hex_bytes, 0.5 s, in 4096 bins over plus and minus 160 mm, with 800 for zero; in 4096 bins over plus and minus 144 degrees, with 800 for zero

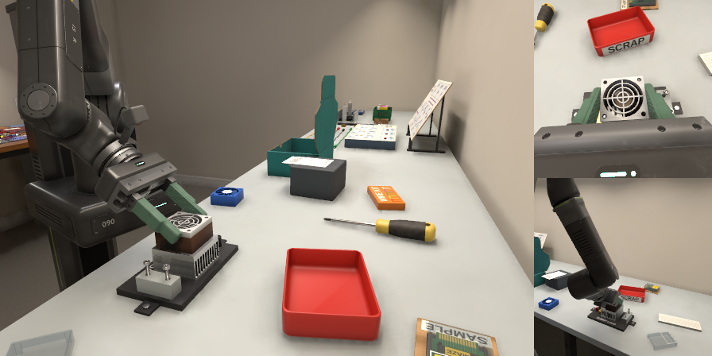R -122 209 466, 74 61 -27, -35 0 -94, 59. Camera 1089, 0 29 96, 100 1 0

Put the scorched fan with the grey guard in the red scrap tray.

9047FC74C7FD7FB7FD8D2
